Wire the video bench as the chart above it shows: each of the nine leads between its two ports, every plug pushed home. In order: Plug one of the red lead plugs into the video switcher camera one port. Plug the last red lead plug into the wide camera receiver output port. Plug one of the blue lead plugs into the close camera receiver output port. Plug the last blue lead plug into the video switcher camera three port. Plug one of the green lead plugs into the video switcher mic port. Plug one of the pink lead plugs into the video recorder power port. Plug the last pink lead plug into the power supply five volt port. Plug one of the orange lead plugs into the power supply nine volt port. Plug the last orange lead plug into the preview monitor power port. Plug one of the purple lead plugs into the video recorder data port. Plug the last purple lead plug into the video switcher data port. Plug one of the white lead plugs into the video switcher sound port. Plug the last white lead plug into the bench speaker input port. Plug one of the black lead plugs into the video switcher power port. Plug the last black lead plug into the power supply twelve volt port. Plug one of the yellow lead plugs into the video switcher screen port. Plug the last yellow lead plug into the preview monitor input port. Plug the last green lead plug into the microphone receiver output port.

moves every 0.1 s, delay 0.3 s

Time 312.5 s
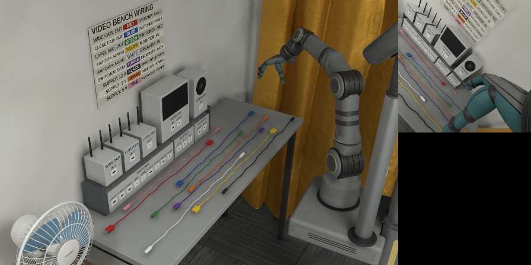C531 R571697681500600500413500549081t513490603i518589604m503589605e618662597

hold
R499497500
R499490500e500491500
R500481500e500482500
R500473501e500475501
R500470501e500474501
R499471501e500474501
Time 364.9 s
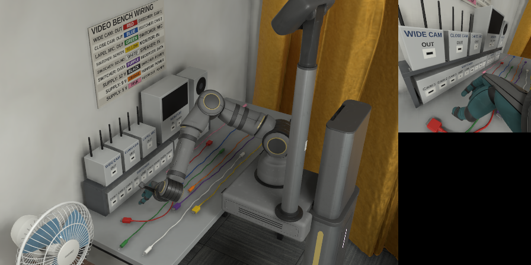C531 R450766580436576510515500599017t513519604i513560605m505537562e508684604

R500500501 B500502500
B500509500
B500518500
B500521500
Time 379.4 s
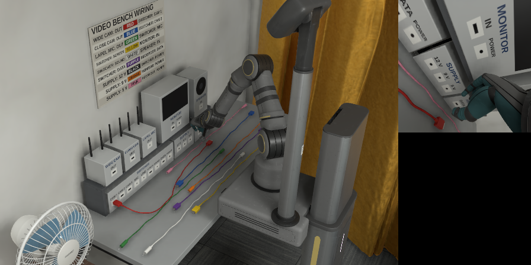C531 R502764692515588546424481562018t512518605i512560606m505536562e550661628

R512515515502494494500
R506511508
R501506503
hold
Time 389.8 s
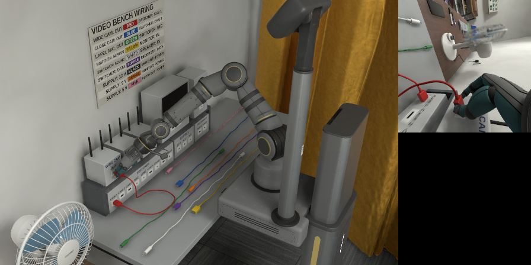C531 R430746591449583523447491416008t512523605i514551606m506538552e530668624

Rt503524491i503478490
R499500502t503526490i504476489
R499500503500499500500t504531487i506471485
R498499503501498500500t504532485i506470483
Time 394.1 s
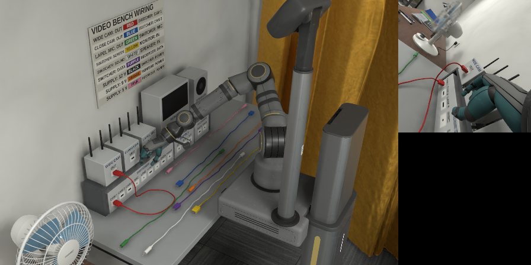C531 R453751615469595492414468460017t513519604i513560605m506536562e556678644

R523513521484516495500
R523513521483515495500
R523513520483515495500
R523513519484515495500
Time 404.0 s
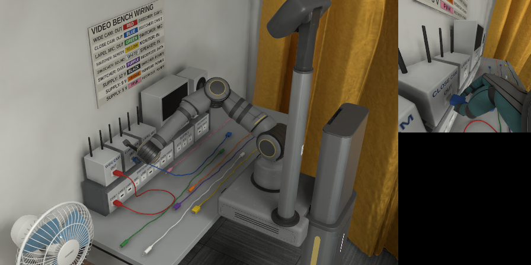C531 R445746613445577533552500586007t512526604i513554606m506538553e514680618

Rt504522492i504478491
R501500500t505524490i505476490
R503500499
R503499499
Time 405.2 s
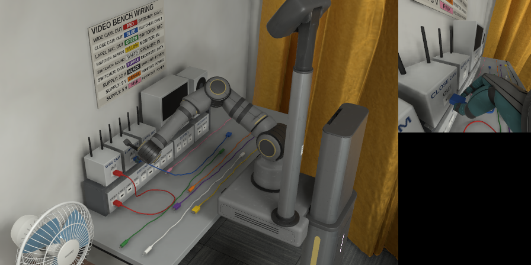C531 R445746613445577533552500586007t514526604i513553606m506538553e515680619

Rt502517494i503482493
Rt502519493i503480492
R499500501t502517494i503481493
Rt501510497i502488497
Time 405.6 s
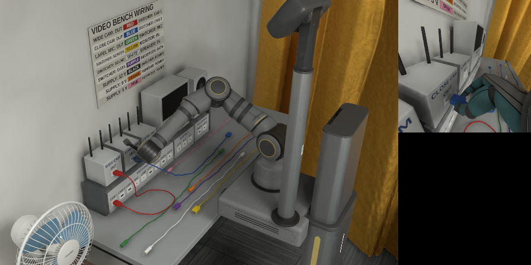C531 R445746613445577533552500586006t513527604i513554606m506538553e515680619

Rt501511496i502487496
R499500501500501500500t502517494i504481493
R498500501500502500500t502522491i504476490
R497500501500503500500t503525489i504473487
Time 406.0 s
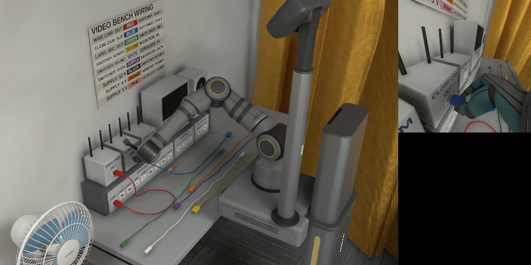C531 R445746614445577533552500586007t513526604i513554606m506538553e515680619

R495500501500504500500t504528487i503470485
R494500501500505500500t504529486i503468483
R494500501500505500500
R493500502500504500500t506528486i506469484
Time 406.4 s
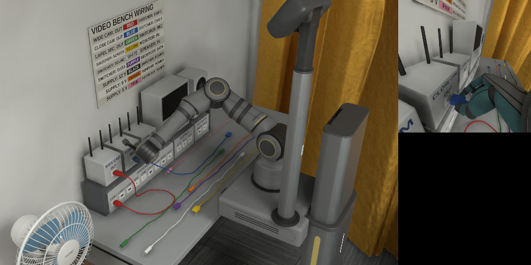C531 R444746614446577535554500584005t512527604i515553606m506538553e514680618

R492501503
R492501504500501501500
hold
R494501504
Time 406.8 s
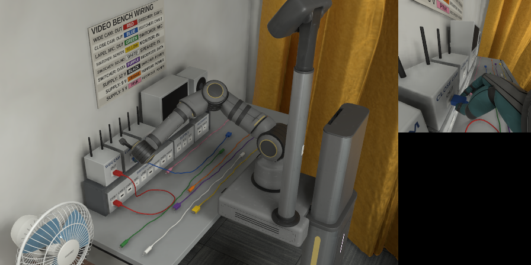C531 R443745614449577538559500581005t511528603i513554606m506538553e512682616

R494501504
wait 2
R496501503501500500500
R497501502502500499500t509527487
R500501500503499498500
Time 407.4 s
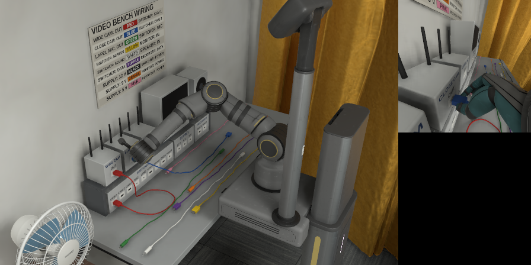C531 R443745614448577538559500580005t510529603i512554606m506538553e512683616

R501500499503499498500
R502500498e499495493
R503500498e500493493
R502500500498500501500e503492497
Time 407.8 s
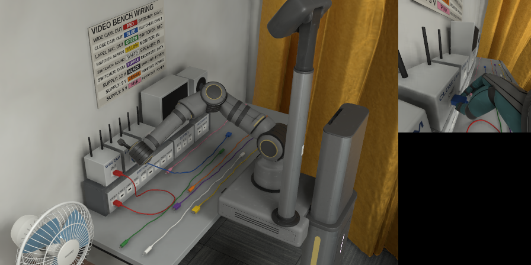C531 R443746614449577540559498580005t512528603i513554606m506538553e511683615

R501499501495500503500e505494504
R500498502494501504500
R499498503494501504500
R498499503497500502500
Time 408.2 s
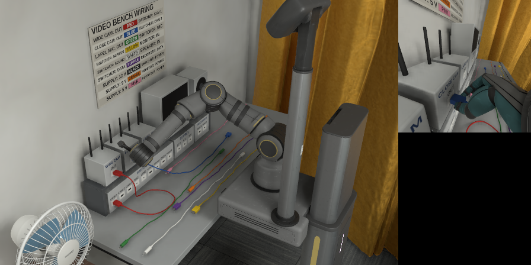C531 R443746613450576540559496581005t514528603i513554606m506538553e511681613

R496499504500500500500
R495499504502500499500
R494500504502500499500
R494500505502500499500
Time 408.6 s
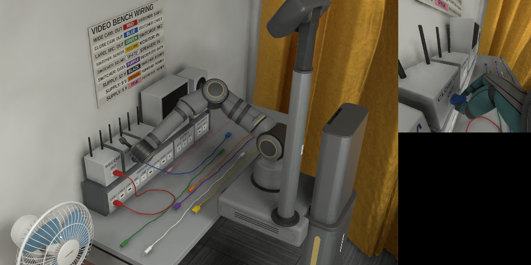C531 R443746614447577536559503581005t513528603i513554606m506538553e513680615

R494501505502500499500
R494501504
hold
R495500504
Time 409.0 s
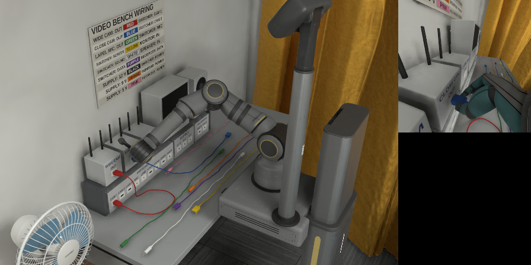C531 R442746614448577538559500581005t512528603i513554606m506538553e512681614

hold
hold
R496501503t507523491i505473488
Rt506516495i504480493
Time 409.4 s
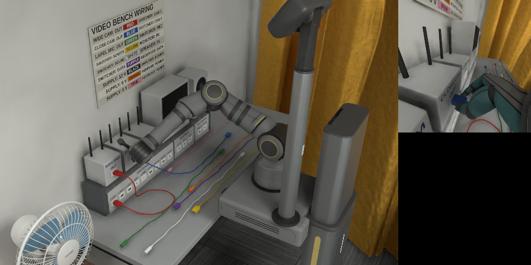C531 R442746614449577539559499580005t512528603i513554606m506538553e511681614

R498501502t502506498i501493498
R499500501t500500499i499500500
R500500501t500499500i499500500
R502500500
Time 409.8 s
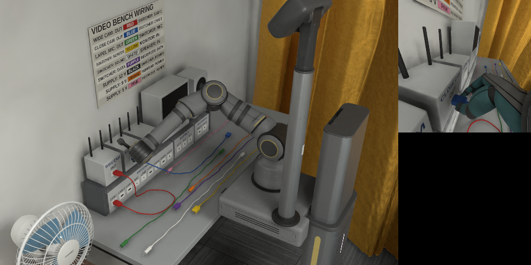C531 R442746614449577539559499580005t511528604i513554606m506538553e511681614

R504499499t500499500i500500499
R504496498t501495500i500503499
R506491497t501492500i500506499m500499504
R509486496t501493501i500505500m500498506
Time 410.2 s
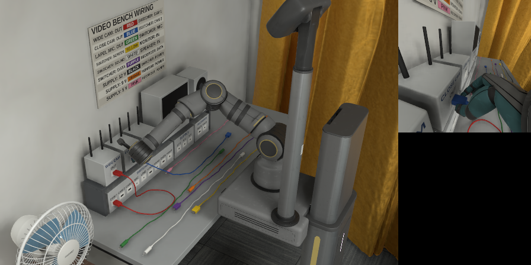C531 R442746614449577539559499580008t511526604i513557606m506538553e511681614

R513481495500499499500t501496501i500501500m500499506
R515479496m499500505
R518483503501496497500m499501504
R521491511502494494500i500499500
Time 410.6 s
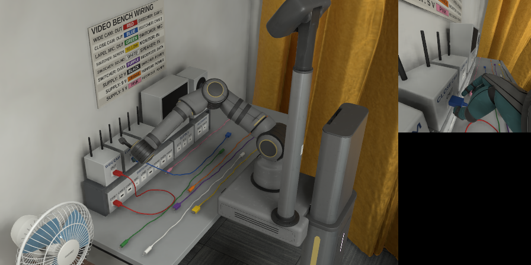C531 R444743613449577539559499581017t512520604i513562605m506536556e513679614

R524502524503490490500
R526510533504487487500e525489520
R527516540504485485500
R528519542504484485500
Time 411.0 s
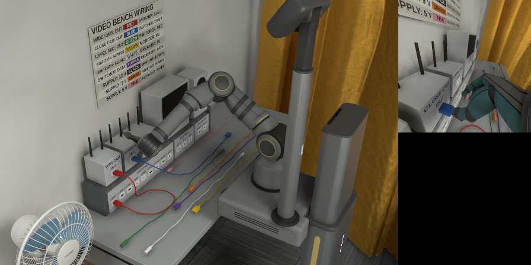C531 R450738613449578537556496583018t512518605i513561605m505537562e518672616

R529519545504484485500
R530517547504483484500
R532515550505483484500e535487512
R533512552505483484500e537487509
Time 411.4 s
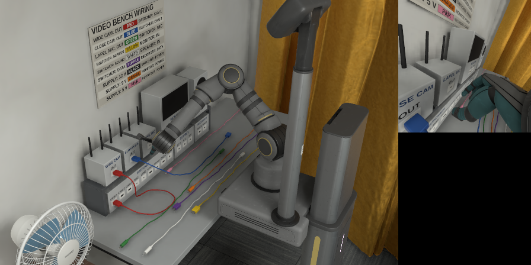C531 R459742625457584533539484591018t512518605i513561605m505537562e527668622

R534511553505483485500e537487506
R534509554504483485500e536487502
R535510555504484484500e533489501
R535509555504484484500e530492500
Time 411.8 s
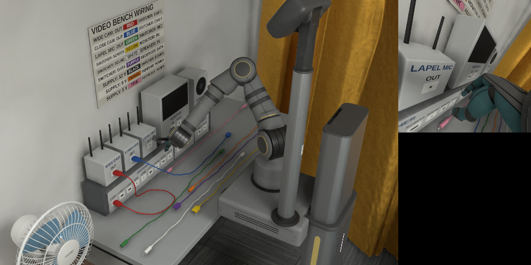C531 R471748642467589530515474595018t512518605i513561605m505537562e539664627

R535510555505483484500e527495501
R535509554505483485500e525497502
R534509554505483485500e523501505
R534509555505484485500
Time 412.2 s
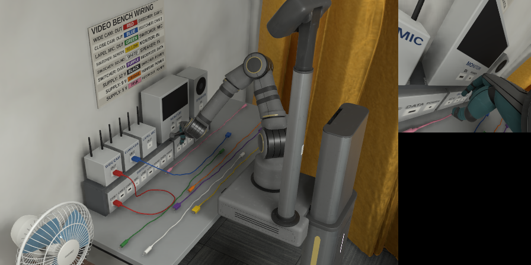C531 R483752661478593529490468594018t512518605i513561605m505537562e551660627

R534510555505483485500
R535510554505483485500
R535511552504483485500
R535511549504484485500e519514514
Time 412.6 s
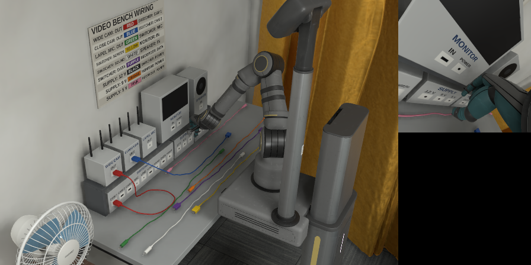C531 R495755681490594531465467588018t512518605i513561605m505537562e560660629

R535511545505484485500
R536512539505483485500
R536513533505483484500
R537515529505483484500
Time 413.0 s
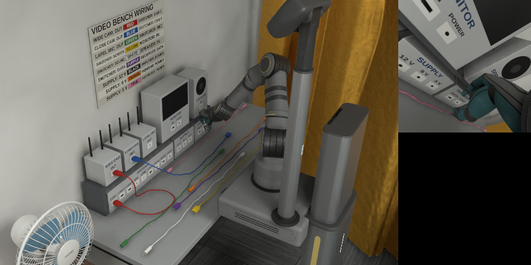C531 R508759699500594535442471576018t512518605i513561605m505537562e566663633

R535516526504484485500
R534516524504485486500
R528516520504488489500
R521516515503491492500
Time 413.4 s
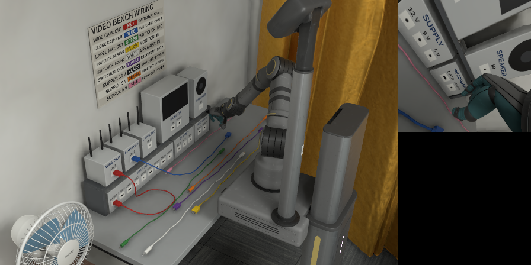C531 R521764712510590542423480561018t512518605i513561605m505537562e573668637

R512514509502494495500
R506510504501497497500
R501505501
R500502500
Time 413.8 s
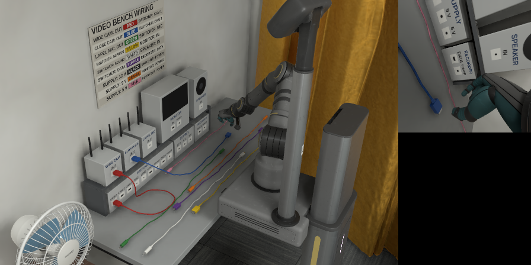C531 R532770720516586548412490547018t512518605i513561605m505537562e580675641

hold
hold
hold
hold
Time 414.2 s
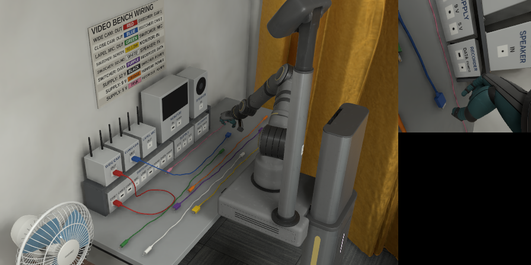C531 R534772721517585549411492544018t512518605i513561605m505537562e581678642

R499500500
hold
R499500500
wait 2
R499503500
R499508500
R499516499500499500500
R499522499
R499524499500499500500
R499522500
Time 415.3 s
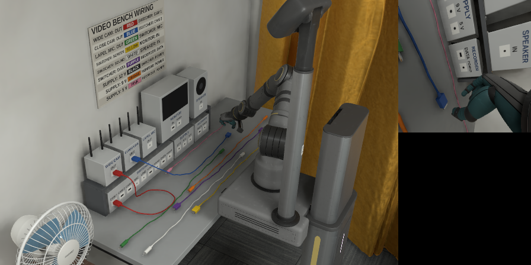C531 R533774721517585549411492544018t512518605i513561605m505537562e580678642

R499518500
R499514500
R499509500
R500506500
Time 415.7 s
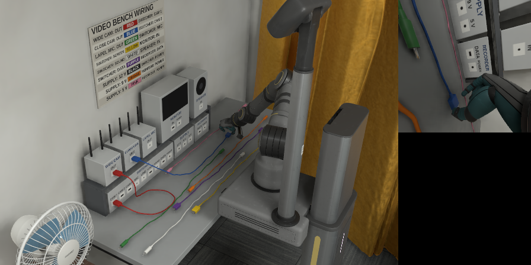C531 R533782720516585549410492543018t512518605i513561605m505537562e581684645

R500503500
hold
hold
Rt502500500
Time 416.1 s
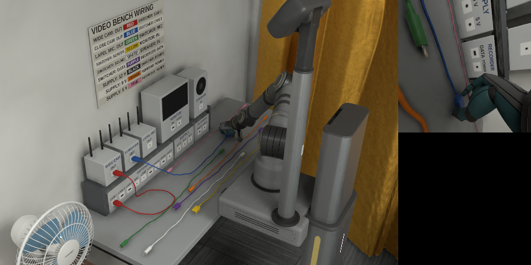C531 R533785720516585549410492543018t512518604i513561605m505537562e581687646

Rt502502500i500497500
Rt502504500i500495500
Ri500495500
Rt502504500i500495500
Rt502504500i500495500
Rt502505500i500495500
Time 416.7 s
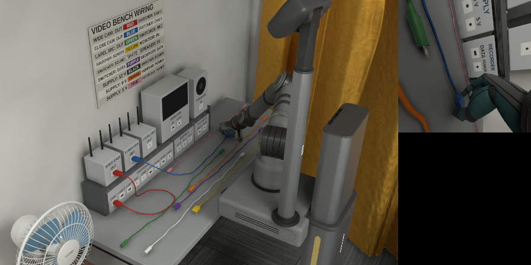C531 R533785720517585549410492543016t511519604i513558605m505537562e581687646

Ri501494500
Rt502503500i500497500
Rt502505499i500495498
Rt503510498i501491497m500500498
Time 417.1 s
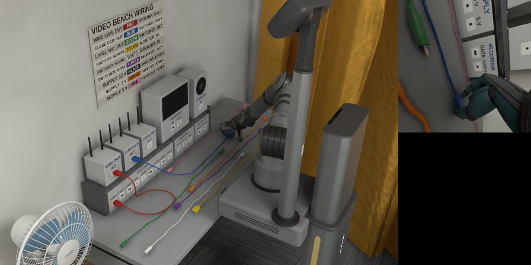C531 R533785720517585549410492543011t511522604i513553606m505537562e581687646

Rt503514496i502488495m500500497
Ri502489496
Ri502489496m500500497
hold
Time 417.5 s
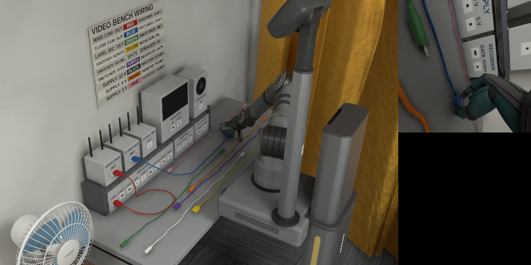C531 R533785720517585549410492543009t510522604i513550605m505537562e581687646

Rm500500497
hold
hold
R499499500t505520494i503483493m500500498
R499496500t506525491i504478490m500500498
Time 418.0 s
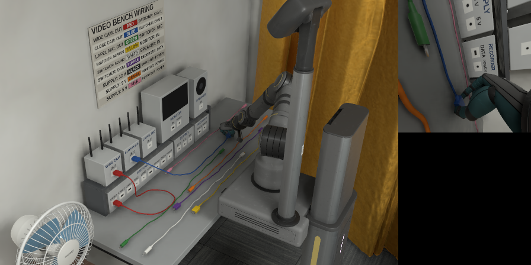C531 R533785720516585549410492543008t510523604i513550605m505537556e581687646

R499491500t505525491m500500498
R499485500t504518495i502484494m500500498
R497478498500498500500t502512497i501490497
R494471496500497500500m500501499
R486466490499493500500t502511497
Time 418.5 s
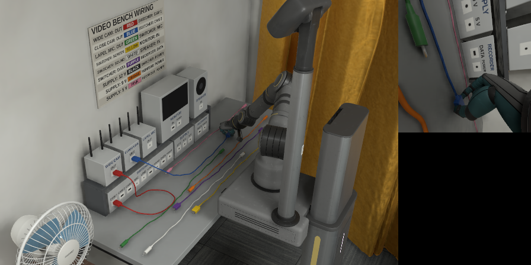C531 R533784720516585549410492543007t512524604i514550605m505537554e581686646

R478463484498489500500i502488496
R469461477498484500500
R464461472498481501500t502514496i503486495
R462465466498480501500t502516495i503483493
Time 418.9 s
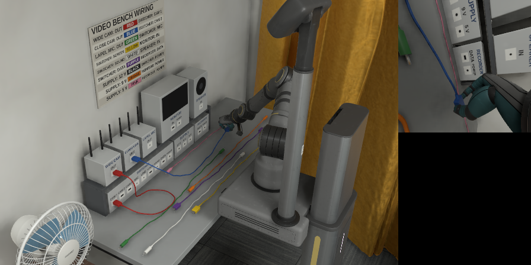C531 R531775719514585550409492540008t512524604i513551606m505538553e581680643

R463470461497481500500t502518494i503481492
R465477454497481500500t502521493i502479491
R468484449497482499500t503523492i501478490
R472489444497483499500t506524491i499477489
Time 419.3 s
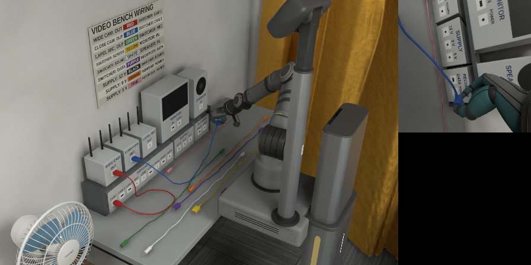C531 R519762710504587550402492521008t512524604i514551606m505538553e585674638

R473492441497484499500
R474494439496484499500t508524491
R474495440496485499500
R474495440496485499500
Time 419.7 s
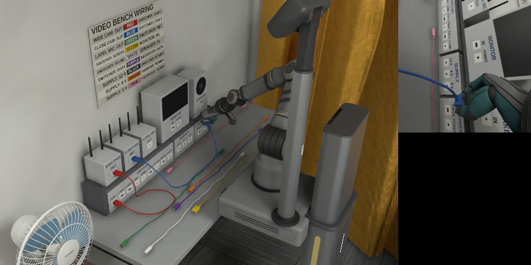C531 R507755692494588547400494499007t509524604i515550605m505538553e587669633

R474495440496485499500
R475494439496484499500t503522492i504480491
R475494439496484499500t502525491i504478490
R475494440497484499500
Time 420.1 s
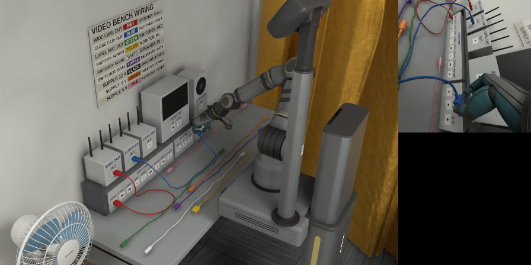C531 R498753671487590542402495481008t513524604i513550605m505538553e586665630

R474494440497484499500t502521492i504480491
R474494440497484499500t502519494i502482493
R474495440496485499500t502517495i502484494e477493500
R474495440496485499500t502514496i502487495e474493500
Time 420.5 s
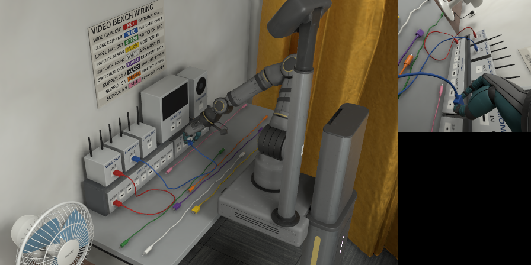C531 R489751649481592535407495463008t512524604i514550605m505538553e582662628

R475495440496485499500t502512497i502489496
R475494440496484499500i502488496
R474494441497484499500t502516496i503486495
R474497445497485500500t502518494i503483493
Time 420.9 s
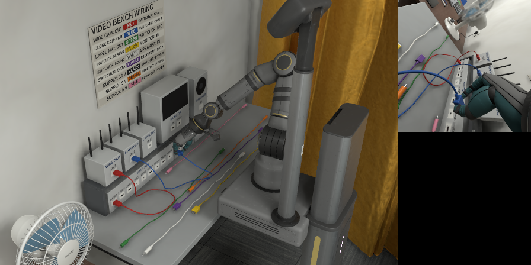C531 R480749628477593528416495447008t512523604i513550605m505538553e574660628

R473503451498486501500t502520493i503481492
R472513464500487503500t502522492i503479491
R470525478503488506500t502524490i504477489
R468538493506490509500
